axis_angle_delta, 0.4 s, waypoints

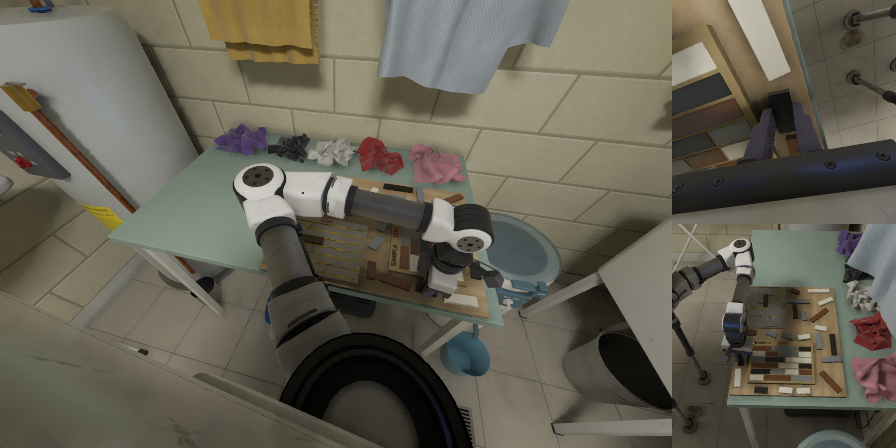R 541 -111 811, 0 0 -100, -100 3 0, 22. Base. Camera 244 24 1322, 62 20 -76, 31 -95 0

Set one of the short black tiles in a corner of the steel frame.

position: 1.9 3.4 3.2; rotation: -0.11 0.21 0.97 1.4; gripper: 0.0
base: 0.0 0.0 0.0
